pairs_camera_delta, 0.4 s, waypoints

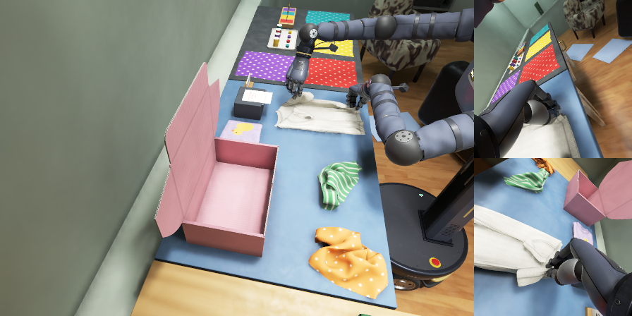R 250 -265 1198, 5 60 80, -40 75 -54, 0, tips 13 38 125, 21 49 125, 2 49 126, -12 47 122, -28 49 109. L 500 -214 1220, 1 60 80, -3 80 -60, 0, tips 13 -42 124, 21 -52 126, 1 -51 126, -12 -47 121, -28 -49 109. Base. Camera 1588, -1 -68 -73

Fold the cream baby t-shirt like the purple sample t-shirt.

R: position x=-3 y=+23 z=-17 rotation rx=+1.2 ry=-1.0 rz=-1.6 thumb thumb_x=+7 thumb_y=+42 thumb_z=-23 index index_x=-3 index_y=-22 index_z=-11 middle middle_x=+4 middle_y=-13 middle_z=-7 ring ring_x=+0 ring_y=+0 ring_z=+0 little little_x=+0 little_y=+1 little_z=+0 | L: position x=+0 y=+4 z=-3 rotation rx=+1.2 ry=-0.2 rz=-0.2 thumb thumb_x=+7 thumb_y=-39 thumb_z=-23 index index_x=-3 index_y=+24 index_z=-12 middle middle_x=+4 middle_y=+13 middle_z=-7 ring ring_x=+0 ring_y=+0 ring_z=+0 little little_x=+0 little_y=+0 little_z=+0 | base forward=+0 left=+0 turn_left=+0.0
